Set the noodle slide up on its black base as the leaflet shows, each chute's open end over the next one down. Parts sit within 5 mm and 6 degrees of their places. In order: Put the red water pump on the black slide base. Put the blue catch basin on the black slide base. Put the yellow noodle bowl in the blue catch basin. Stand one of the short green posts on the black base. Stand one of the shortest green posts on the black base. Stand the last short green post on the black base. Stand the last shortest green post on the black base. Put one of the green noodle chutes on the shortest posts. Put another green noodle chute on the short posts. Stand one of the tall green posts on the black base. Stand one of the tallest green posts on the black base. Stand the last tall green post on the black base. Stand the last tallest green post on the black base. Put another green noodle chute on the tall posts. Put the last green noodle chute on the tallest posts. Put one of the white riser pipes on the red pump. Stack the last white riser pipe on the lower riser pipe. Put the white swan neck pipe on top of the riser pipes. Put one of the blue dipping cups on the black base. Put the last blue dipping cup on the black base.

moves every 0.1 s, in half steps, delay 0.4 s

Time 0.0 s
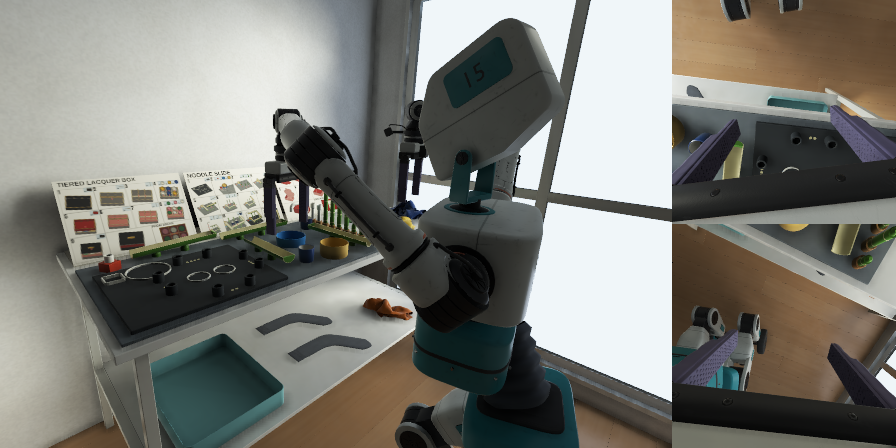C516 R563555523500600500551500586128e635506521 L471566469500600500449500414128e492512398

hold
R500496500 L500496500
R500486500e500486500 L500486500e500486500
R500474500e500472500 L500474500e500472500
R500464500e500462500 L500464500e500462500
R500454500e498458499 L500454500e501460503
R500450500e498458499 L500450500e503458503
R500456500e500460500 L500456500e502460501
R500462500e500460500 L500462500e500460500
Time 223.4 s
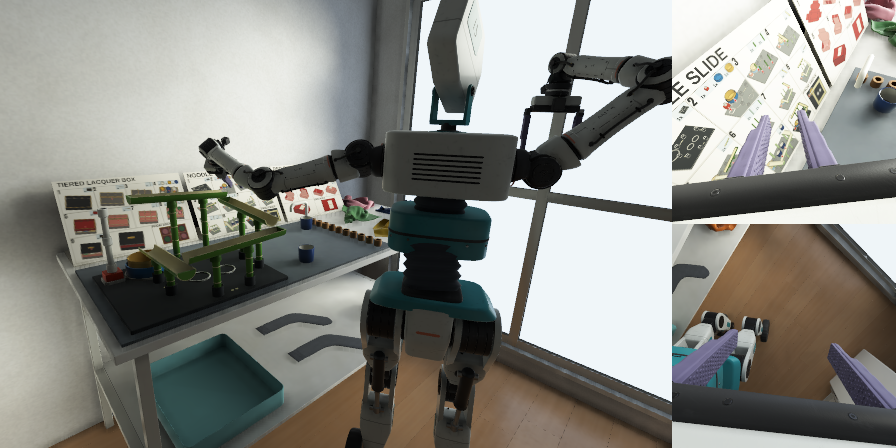C516 R674517533500600500596500473128e690468462 L401566617514562577598500482038e447545518

L589518563501526498500e500446539
L591520559500526500500e503434542
L588520555502524501500
L591522552500524500500
L593520553501524498500e525460570
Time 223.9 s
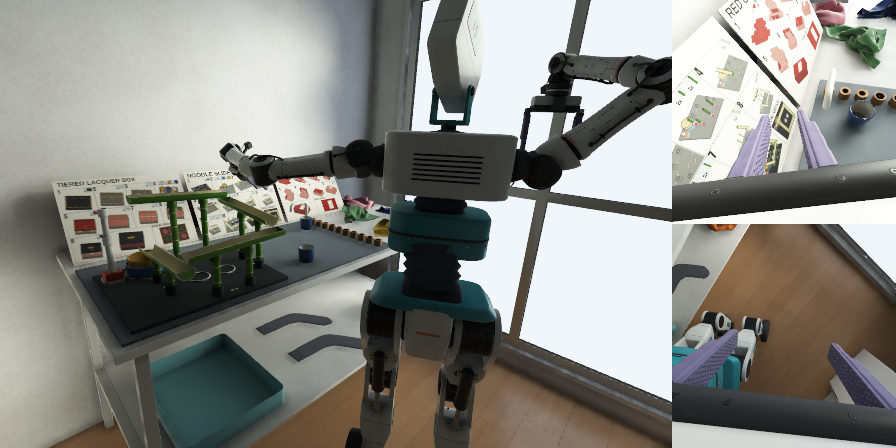C516 R674516533500600500596500473128e690468462 L425571636533562571591500458038e446536526

L595524549501524498500e529484569
L593526547500522500500e531502564
Re500500500 L576530536502518501500e528512549
Re500498500 L553540523502512501500e523518539
L524548509500506500500e519518529
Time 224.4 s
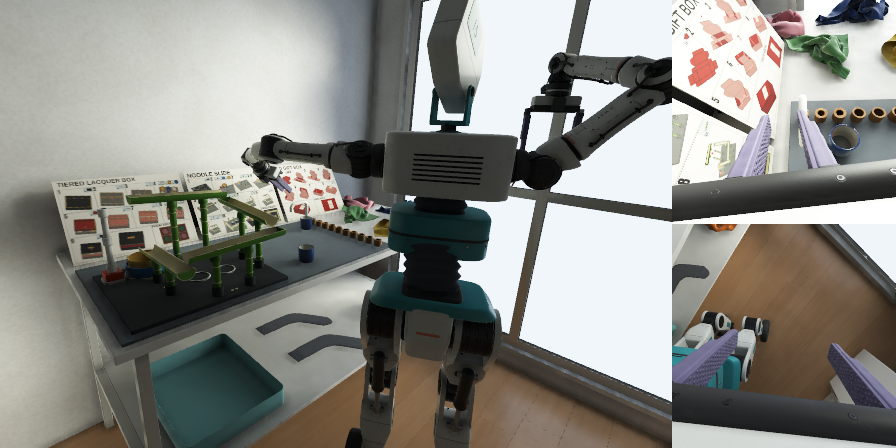C516 R674517533500600500596500473128e690469462 L451577651549562561578500438038e450520542

L506552502e514524518
L500550500e509522514
L498542499
L499522502
L499506502
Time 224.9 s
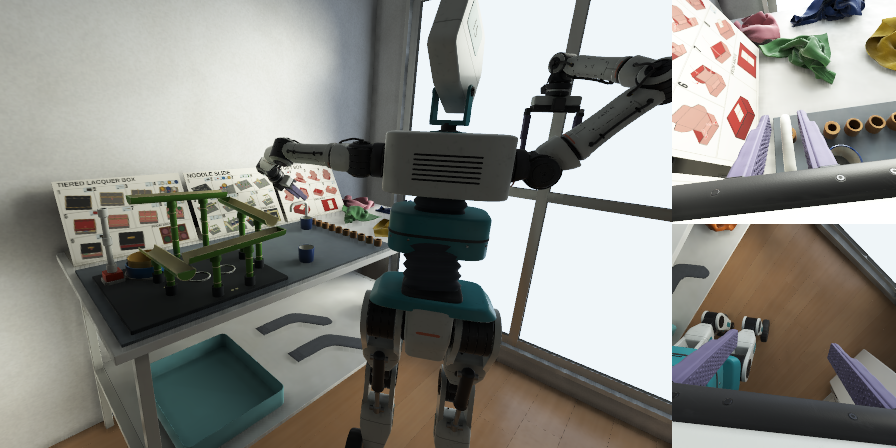C516 R674516533500600500596500473128e690468462 L466589658556562555570500428038e458525556

hold
hold
L498500499500500500462
hold
hold
hold
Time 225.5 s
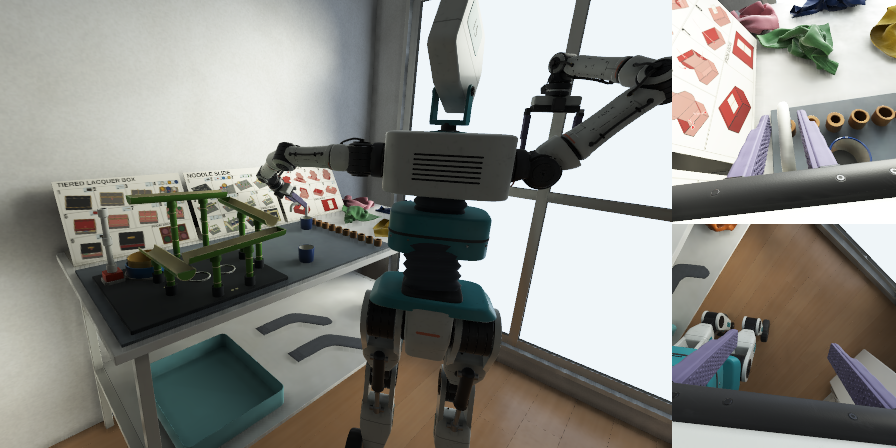C516 R674516533500600500596500473128e690468462 L466594659556562555570500429038e459528558

hold
hold
hold
hold
L500476500
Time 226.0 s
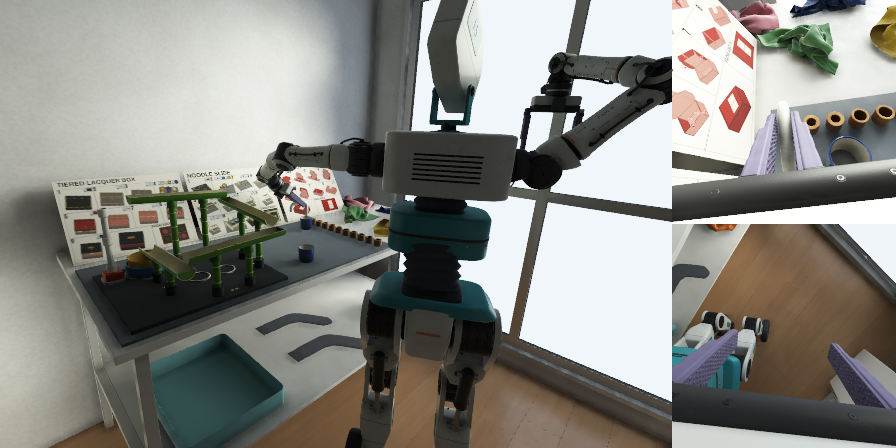C516 R674516533500600500596500473128e690468462 L466594658556562555570500429015e459528558

L498452499
L492442493501496498500
L480442486500488500500
L456450470500478500500
L439462457500468500500
L431470450501464498500
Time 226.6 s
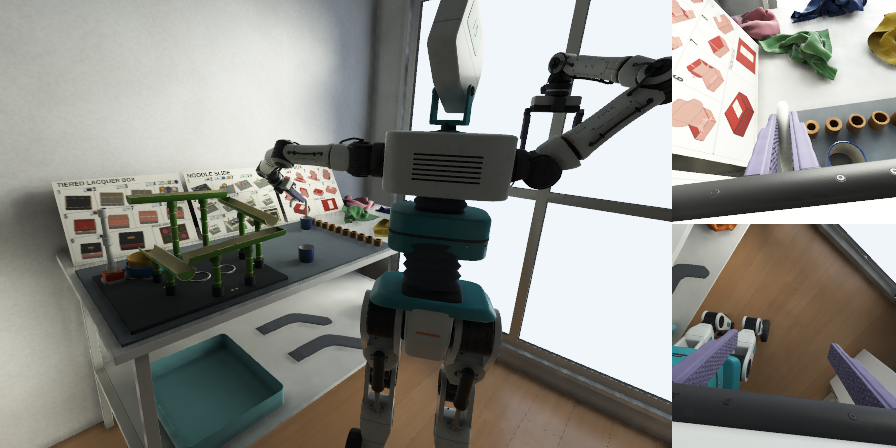C516 R674516533500600500596500473128e690468462 L465586658555562556571500430015e457524554

L432474448501464498500
L431476445498464499500
L430474447498464499500
L431474445498462499500
L432474444500462500500e498512426
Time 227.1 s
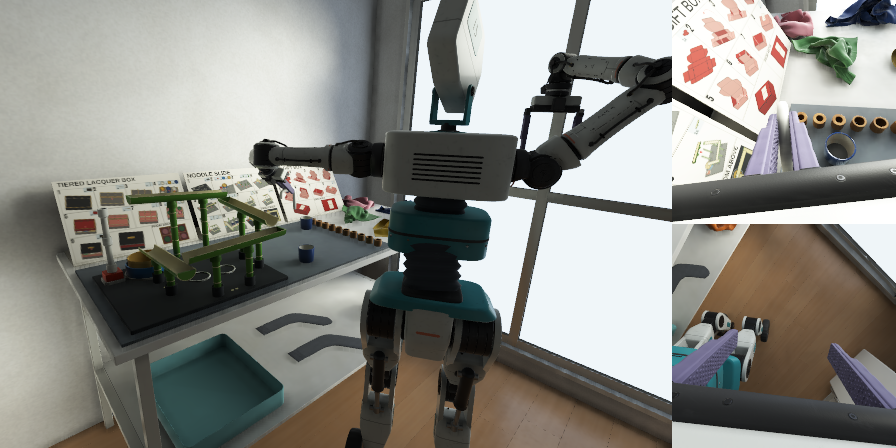C516 R673516533500600500596500473128e690468462 L451576648539561569587500450015e447525533

L433474442500464500500e502510434
L434474442500462500500e503502441
L435476441498462499500
L436474439498462499500
L436474439498462499500
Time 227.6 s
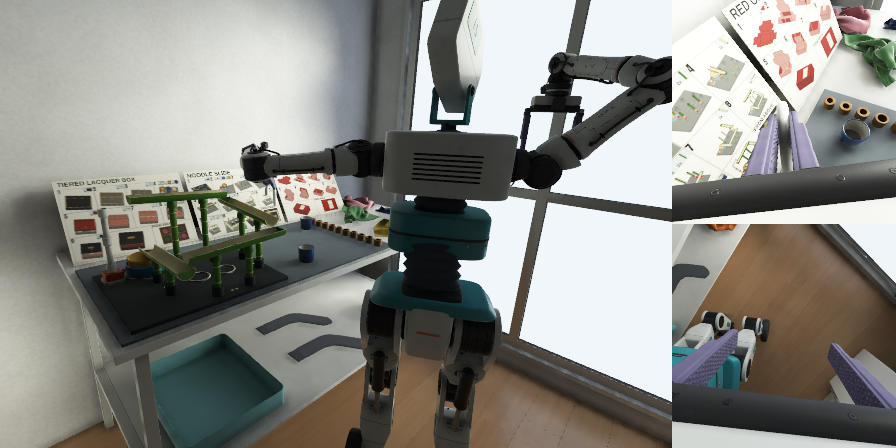C516 R674516533500600500596500473128e690468462 L432568633512562578599500484015e444531510

L438474438500462500500e510490452
L439474436500464500500e511494455
L440474434498464499500e511492461
L441476432498462499500e510492468
L442476433500462500500e510488468
